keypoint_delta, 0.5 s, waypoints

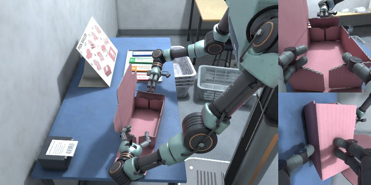R 45 805 945, -23 36 -90, -9 -93 -35, 36, tips 0 -27 145, 12 27 147, -12 25 147. L -26 791 663, 24 17 96, 96 10 -25, 62, tips 0 40 145, 12 -38 147, -12 -39 147. Base. Camera 877, -2 65 76, 100 2 0

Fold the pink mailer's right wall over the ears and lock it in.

R495493485502500500502509502t500501500i500498500m500500500 L504507498505501499496504501t500503501i500500500m500498500 B500500500
